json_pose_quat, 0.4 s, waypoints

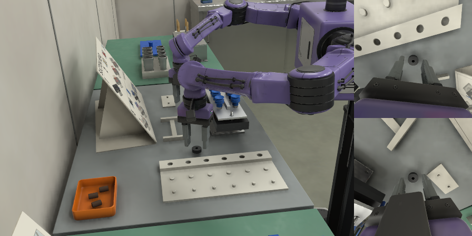R 550 -19 37, 0 0 -100, 92 -38 0, 46. L 481 294 36, -1 0 -100, 97 -24 -1, 46. Base. Camera 404 1249 595, 12 -89 -44, -99 -11 -5
{"right": {"position": [0.550, -0.019, 0.037], "rotation": [0.002, 0.832, 0.555, 0.000], "gripper": 0.046}, "left": {"position": [0.481, 0.294, 0.036], "rotation": [0.003, -0.787, -0.617, 0.001], "gripper": 0.046}, "base": [0.000, 0.000, 0.000]}

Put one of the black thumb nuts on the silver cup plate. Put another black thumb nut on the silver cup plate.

{"right": {"position": [0.550, -0.019, 0.016], "rotation": [0.002, 0.832, 0.555, 0.001]}, "left": {"position": [0.482, 0.294, 0.015], "rotation": [0.002, -0.787, -0.617, 0.001]}}
